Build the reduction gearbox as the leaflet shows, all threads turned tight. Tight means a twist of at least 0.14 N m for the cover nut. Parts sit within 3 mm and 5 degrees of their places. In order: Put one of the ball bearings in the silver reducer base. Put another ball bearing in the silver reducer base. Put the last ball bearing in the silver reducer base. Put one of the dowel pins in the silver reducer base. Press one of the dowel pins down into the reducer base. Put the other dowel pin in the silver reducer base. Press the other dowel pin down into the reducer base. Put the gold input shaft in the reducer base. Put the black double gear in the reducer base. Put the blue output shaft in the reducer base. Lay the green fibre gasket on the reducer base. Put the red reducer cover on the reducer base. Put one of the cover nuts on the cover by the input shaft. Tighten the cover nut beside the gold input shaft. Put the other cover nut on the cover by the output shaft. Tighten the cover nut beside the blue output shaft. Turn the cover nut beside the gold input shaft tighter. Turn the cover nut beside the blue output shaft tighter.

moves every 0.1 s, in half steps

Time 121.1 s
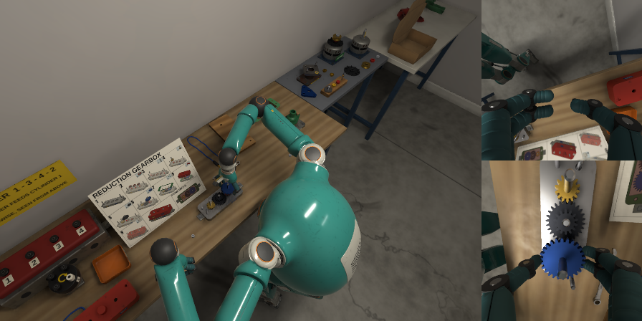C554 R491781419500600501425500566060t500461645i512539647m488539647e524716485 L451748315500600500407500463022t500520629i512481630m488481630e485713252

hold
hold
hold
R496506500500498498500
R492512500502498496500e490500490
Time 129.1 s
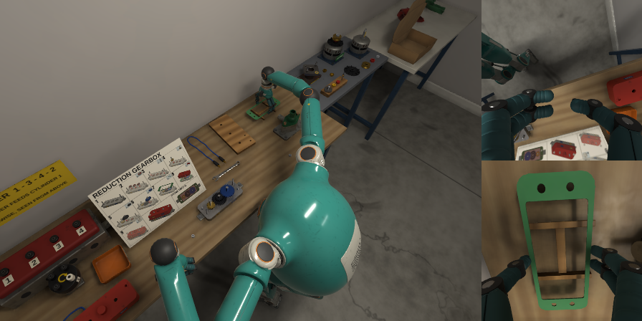C554 R542789564502600498569498427089t500444645i512550646m488550646e585720505 L451748315500600500407500463022t500520629i512481630m488481630e485713252

R500476500
R500484498
hold
R500500500
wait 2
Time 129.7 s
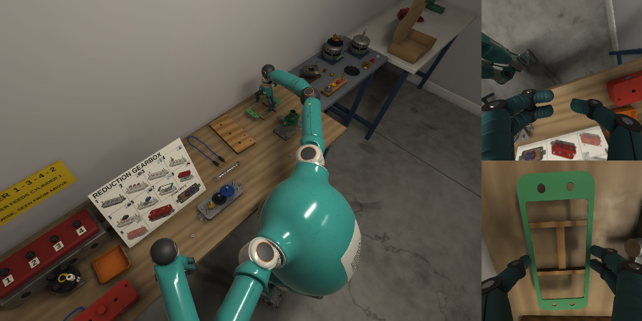C554 R542787564502600498569497427089t500444645i512550646m488550646e585719505 L451748315500600500407500463022t500520629i512481630m488481630e485713252

R500500500 Lt500506506i500493506m500493506
Lt500521515i500477515m500477515
Lt500539517i500458517m500458517
Lt500543510i500454509m500454509
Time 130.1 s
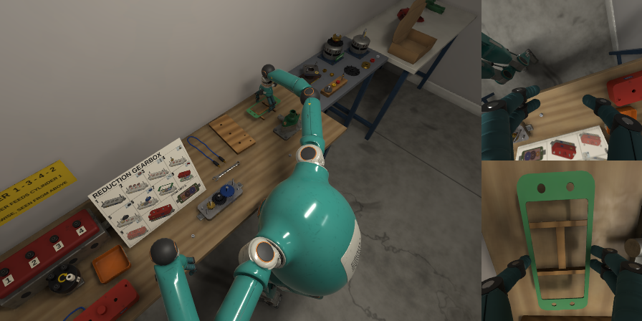C554 R542787564502600498569497427089t500444645i512550646m488550646e585719505 L451748315500600500407500463064t500540644i512459646m488459646e485713252

hold
Lt500519498i500484498m500484498
hold
hold
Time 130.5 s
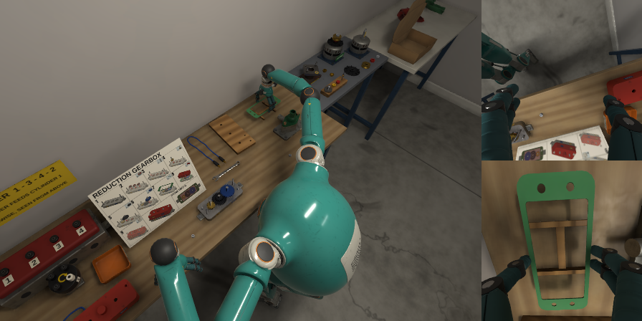C554 R542787564502600498569497427089t500444645i512550646m488550646e585719505 L451748315500600500407500463126t500574646i512426647m488427647e485713252

R494484480500492500500 Lt500496500i500504500m500504500
R487468456500484500500 Lt500488500i500512500m500512500
R481466426500476502500
R474474406500466502500 Lt500490499i500510499m500510499
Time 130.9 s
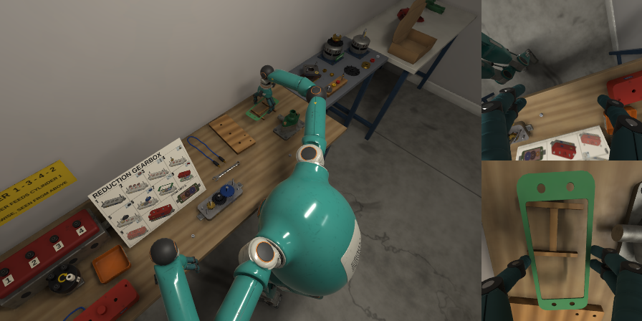C554 R539781552501600499578498437089t500444645i512550646m488550646e591715503 L451748315500600500407500463109t500563646i512438647m488438647e485713252

R470478397500458500500 Lt500493499i500510499m500510499
R470482395500452500500 Lt500494500i500511500m500511500
R470486399498450500500 Lt500495500i500512500m500512500
R472488403498448500500 Lt500494500i500512500m500512500
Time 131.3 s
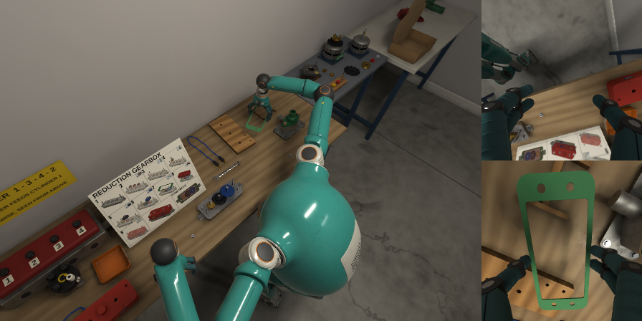C554 R532778531502600500595498468089t500444645i512550646m488550646e599712501 L451748315500600500407500463088t500556646i512451647m488451647e485713252

R472490411500448500500 Lt500493500i500512500m500512500
R474490414500446500500 Lt500492500i500512500m500512500
R476492418498448500500 Lt500491500i500512500m500512500
R476492422498448500500 Lt500491500i500512500m500512500
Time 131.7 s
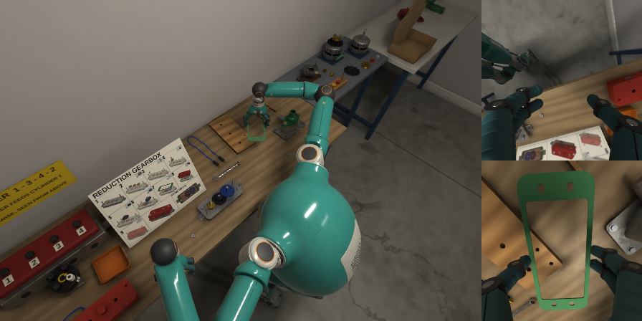C554 R527776515502600500600498503089t500444645i512550646m488550646e600711500 L451748315500600500407500463067t500548646i512463647m488463647e485713252

R475492424498448500500 Lt500491500i500505500m500505500
R477492426498448500500e482494502 Lt500491500i500505500m500505500
R477492426500448500500 Lt500488500
R477492426500448502500 Lt500499500i500501500m500501500
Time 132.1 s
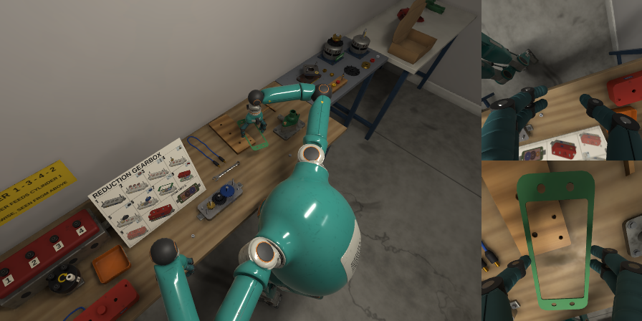C554 R521774497502600501589498545089t500444645i512550646m488550646e596710501 L451748315500600500407500463047t500535646i512471647m488471647e484713253

R477496428498448500500 Lt500497499i500505499m500505499
R477494430498448500500 Lt500496500i500501500m500501500
R477494430500446500500 Lt500496500i500501500m500501500
R477494430500446500500 Lt500494499i500503499m500503499
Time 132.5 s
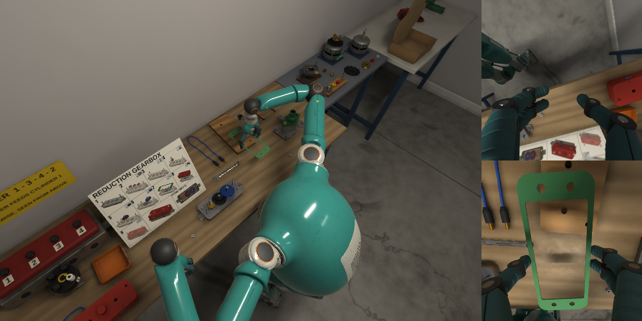C554 R517773484501600501569499573089t500444645i512550646m488550646e588710503 L451748315500600500407500463042t500532646i512473646m488473646e484713253

R477494428500448500500 Lt500499500i500500501m500500501
R475494428498448500500e446494503 Lt500498500i500499500m500499500
R475494428498448500500e444492501
R475494426498448500500 Li500499500
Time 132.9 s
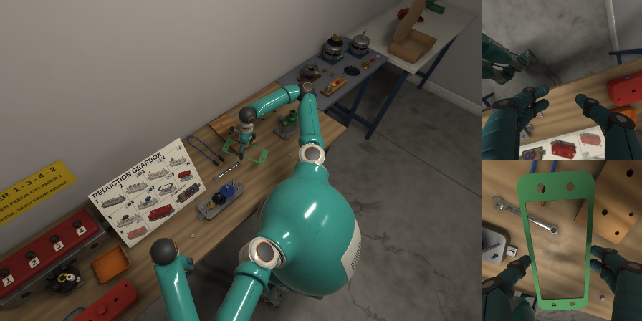C554 R511771466501600501531499595089t500444645i512550646m488550646e577709503 L451748315500600500407500463040t500529645i512473646m488473646e485713252

R475496426500448500500
R473494425500448500500
R470496423498448500500
R468496421498448500500e416496480
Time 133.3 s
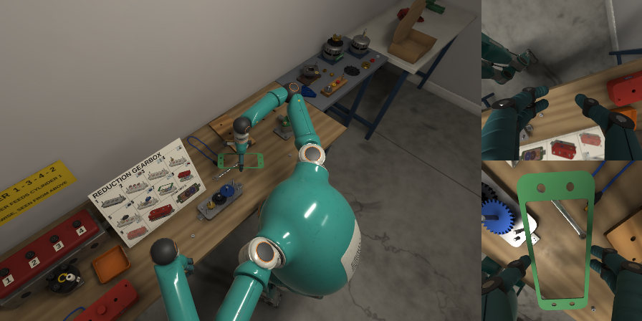C554 R505770450502600501492500600089t500444645i512550646m488550646e560710502 L451748315500600500407500463040t500529645i512472647m488472646e485713253

R466496415500448500500e409490472
R462494411500448502500
R458496407498448500500
R456496405498450500500
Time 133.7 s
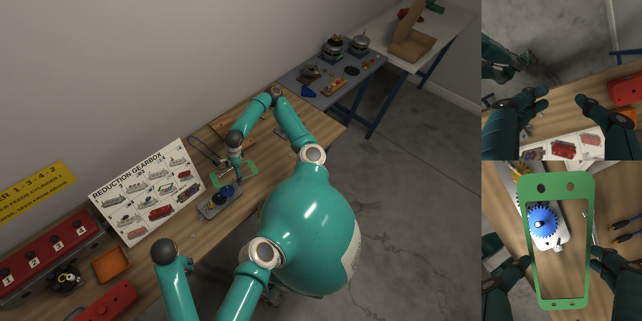C554 R496769431502600501455500589089t500444645i512550646m488550646e540709494 L451748315500600500407500463040t500529645i512472647m488472646e485713252

R450500403498456500500
R446504407500462500500e409502430
R451514429500470500500e429508439
R457522453500478502500e453514457
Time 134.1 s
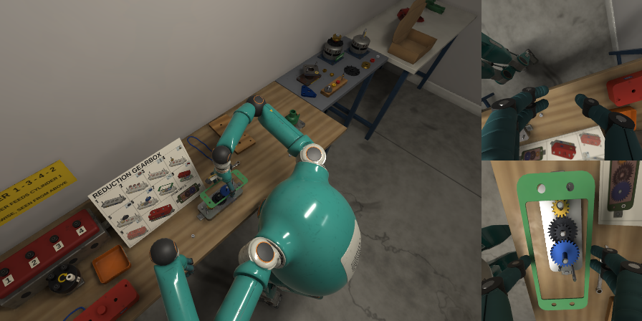C554 R486770414502600502435500576089t500444645i512550646m488550646e520710480 L451748315500600500407500463040t500529645i512472647m488472646e485713252

R474528479498490502500e476520480
R490528494e492516496
R498520500
hold
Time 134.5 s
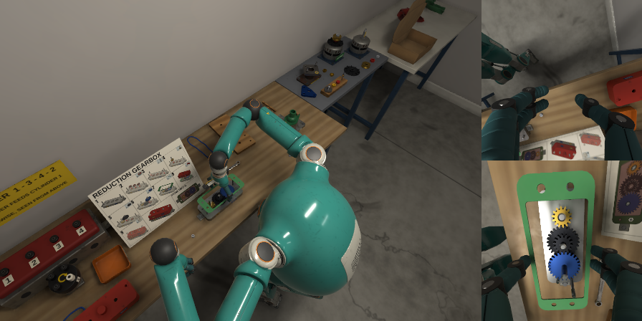C554 R483776412501600501431500573089t500444645i512550646m488550646e517713477 L451748315500600500407500463040t500529645i512472647m488472646e485713252

hold
hold
R496506504502500500500
R490512506
R492510504
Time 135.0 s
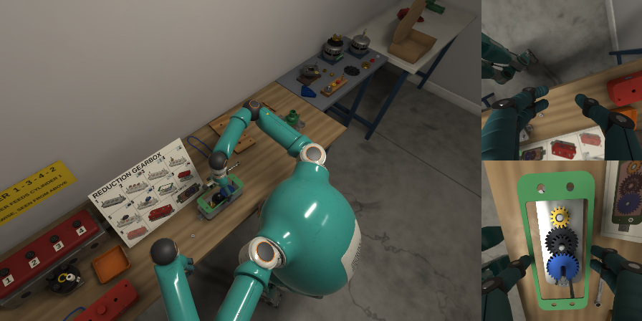C554 R482777412501600502431500573089t500444645i512550646m488550646e517714477 L451748315500600500407500463040t500529645i512472647m488472646e485713252

hold
hold
R500508498
R500514498
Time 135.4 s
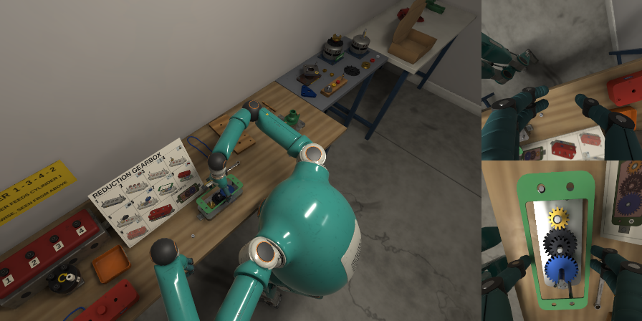C554 R481779412501600502431500573089t500444645i512550646m488550646e516715477 L451748315500600500407500463040t500529645i512472647m488472646e485713252

R500520498
R500522500
R500528500
R500532500
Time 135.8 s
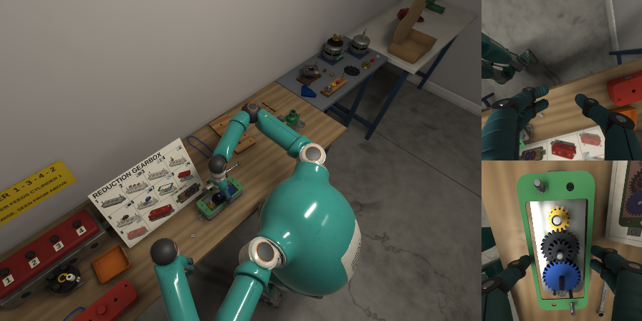C554 R482784412501600502431500573089t500444645i512550646m488550646e516718477 L451748315500600500407500463040t500529645i512472647m488472646e485713252

R500532500
R500526500
R500520500
R500518500
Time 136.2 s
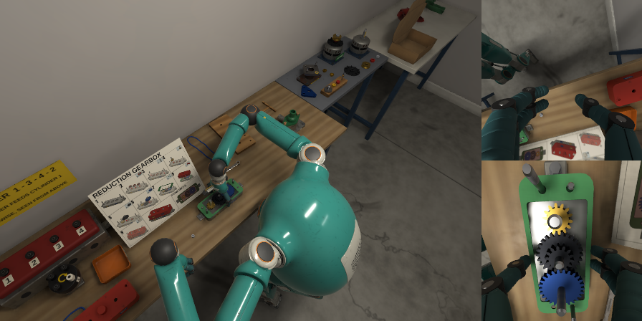C554 R482789412501600502431500573089t500444645i512550646m488550646e515721477 L451748315500600500407500463040t500529645i512472647m488472646e485713252

R500518500
R500516500
R500510500
hold
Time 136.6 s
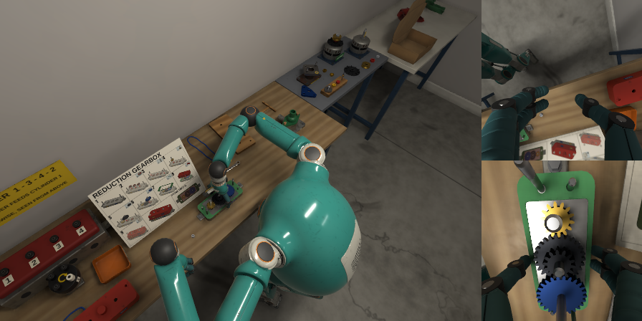C554 R482792412501600502431499573089t500444645i512551646m488550646e515723477 L451748315500600500407500463040t500529645i512472647m488472646e485713252

hold
Rt500504500i500498500m500497500
Rt500501500i500499500m500499500
Rt500499500i500501500m500501500
Rt500498500i500502500m500502500
Rt500496500i500503500m500503500
Rt500495500i500505500m500505500
Rt500497500i500506500m500507500
Rt500499500i500505500
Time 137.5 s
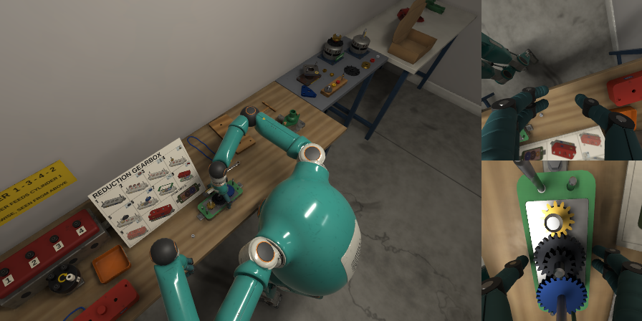C554 R482792412501600502431500573098t500440645i512555646m488555646e515723477 L451748315500600500407500463040t500529645i512472647m488472646e485713252

Rt500501500
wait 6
R500498500
R500494500
R500488500
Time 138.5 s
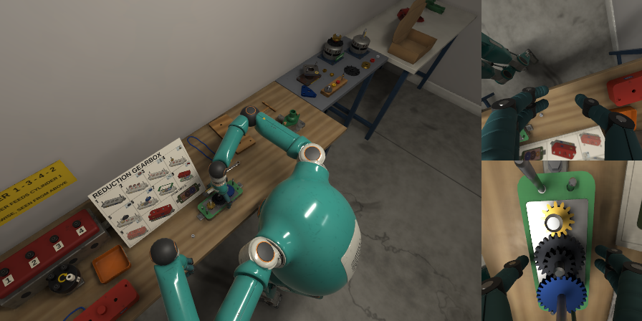C554 R482792412501600502431500573101t500440645i512558646m488559646e515723477 L451748315500600500407500463040t500529645i512472647m488472646e485713252

R500480500
R500470500
R500462500
R500456500e504470498
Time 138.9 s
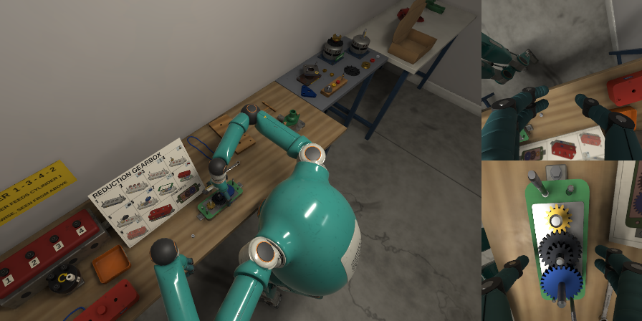C554 R482787412501600502431499573101t500440645i512558646m488559646e515720477 L451748315500600500407500463040t500529645i512472647m488472646e485713252

R500456500e504466496
R500472500e502484498
Re500496498
R500500500
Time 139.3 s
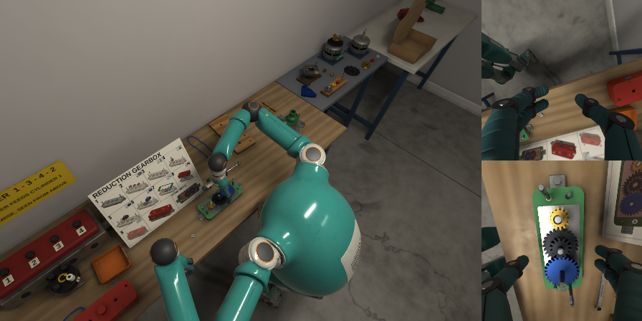C554 R482780412501600502431499573101t500440645i512558646m488559646e516715477 L451748315500600500407500463040t500529645i512472647m488472646e485713252

hold
L496502498500502500500
L474504493500512500500
L450508485500526500500
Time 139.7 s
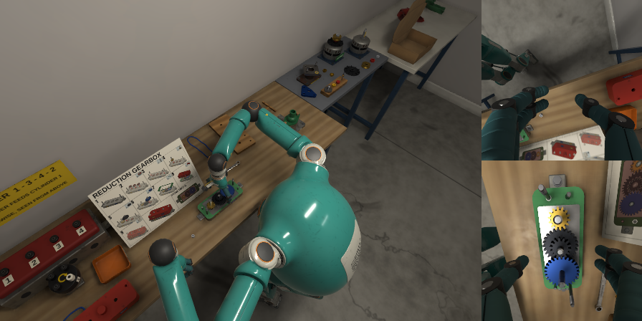C554 R482780412501600502431500573101t500440645i512558646m488559646e516715477 L449749314500600500406500466040t500529645i512472647m488472646e484713253

L430510479500548500500
L418512476500566500500
L420514476500574502500
L428514477500576502500
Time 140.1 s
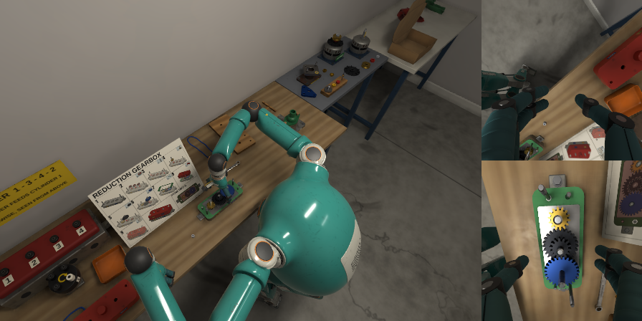C554 R482780412501600502431500573101t500440645i512558646m488559646e516715477 L433751310501600500400501509040t500529645i512472647m488472646e480711255

L436512479500576502500
L440512481500576500500
L442510481500576500500
L442512481500578502500
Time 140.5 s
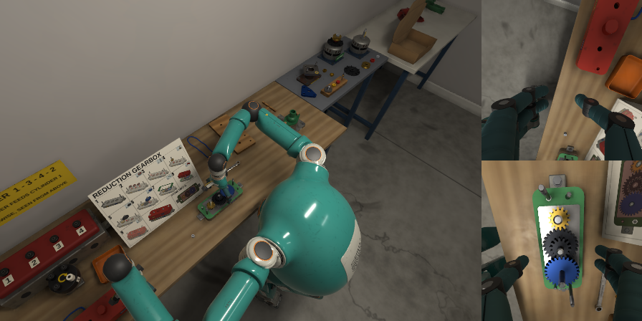C554 R482780412501600502431499573101t500440645i512558646m488559646e516715477 L420754305501600500420501560040t500529645i512472647m488472646e475710258

L444512481502578502500
L444512483502578502500
L444512483500576502500
L444514483500576502500
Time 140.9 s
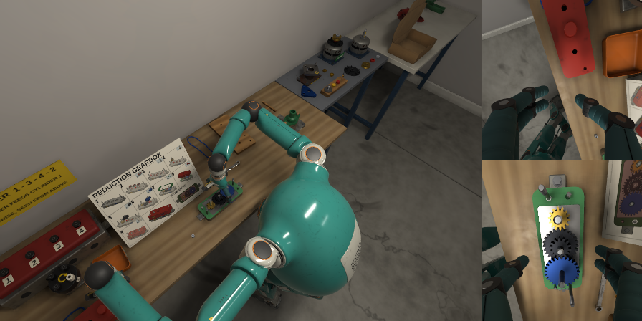C554 R482780412501600502431499573101t500440645i512558646m488559646e516715477 L408756301500600501465500594040t500529645i512472647m488472646e470709262

L444514481500576500500
L442516481500576500500
L438518481500576502500
L434522481500578502500e465496539
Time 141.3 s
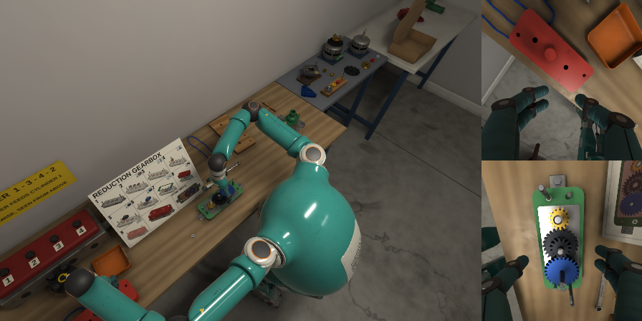C554 R482780412501600502431499573101t500440645i512558646m488559646e516715477 L395760297501600501520499598040t500529645i512472647m488472646e463710269

L430530479500576502500
L430536477500574502500
L448550481500558500500
L468554489500540502500
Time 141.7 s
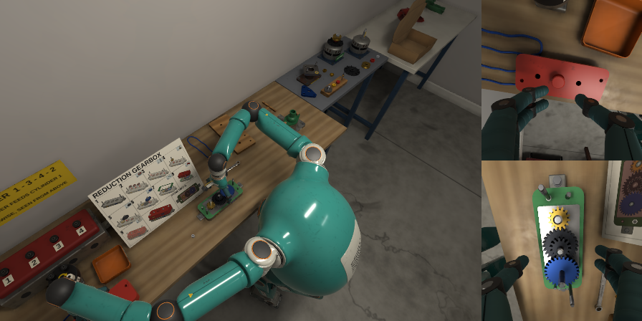C554 R482780412501600502431499573101t500440645i512558646m488559646e516715477 L382766293501600500562499578040t500529645i512472647m488472646e454711279

L486546494500522502500
L496532500
L500516502
L500506500
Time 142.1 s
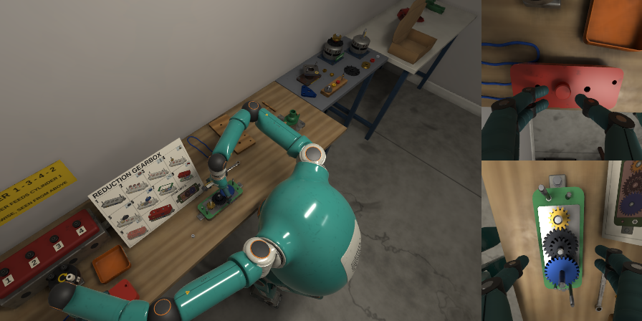C554 R482780412501600502431499573101t500440645i512558646m488559646e516715477 L379775293500600501572499569040t500529645i512472647m488472646e453713280

hold
hold
L504512502498498500500
L506524502
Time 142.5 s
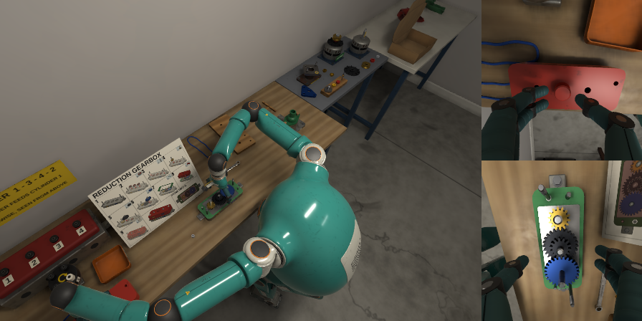C554 R482780412501600502431500573101t500440645i512558646m488559646e516715477 L380777293500600500572500570040t500529645i512472647m488472646e453713279

L506526500
L502522500
L500520500
L500518502
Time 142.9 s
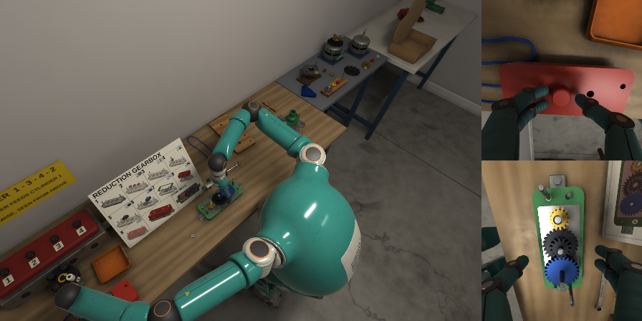C554 R482780412501600502431500573101t500440645i512558646m488559646e516715477 L380782293500600500572500570040t500529645i512472647m488472646e453715279

L500512500
hold
L500500500
Lt500496500i500504500m500504500
Lt500495500i500505500
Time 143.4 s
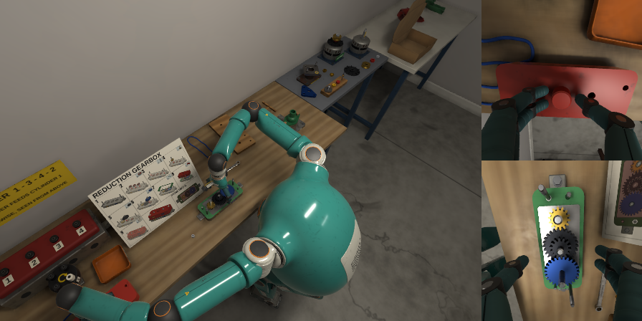C554 R482780412501600502431500573101t500440645i512558646m488559646e516715477 L380783293500600500572500570040t500529645i512472647m488472646e453715279

Li500505500m500504500
Lt500495500i500505500m500504500
Lt500495500i500505500m500504500
Lt500495500i500505500m500504500
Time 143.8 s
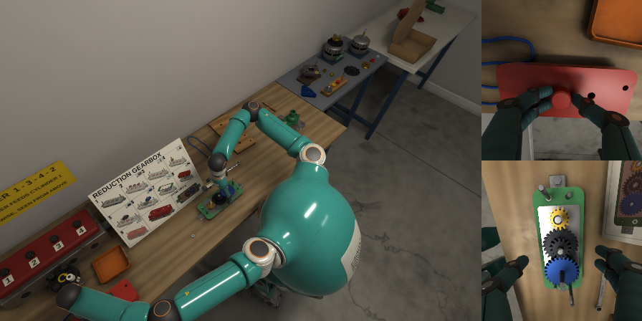C554 R482780412501600502431500573101t500440645i512558646m488559646e516715477 L380783293500600500572500570027t500522645i512479647m488478646e453715279

Lt500501500i500505500m500504500
Lt500501500i500500499m500504500
Lm500504501
Li500499500m500504500
Lt500494498i500505499m500503499
Lt500486495i500511497m500509496
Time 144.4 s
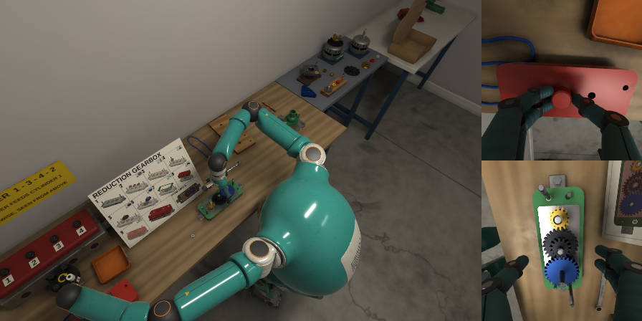C554 R482780412501600502431500573101t500440645i512558646m488559646e516715477 L380783293500600500572500570024t500522645i512480646m488482647e453715279

hold
Lt500486495i500511497m500510496
Lt500484494i500513496m500512496
Lt500483493i500514495m500513495
Lt500482493
L500498500i500514495m500513495
L500490500
L500482500
L500470500t500481492i500516494m500514494
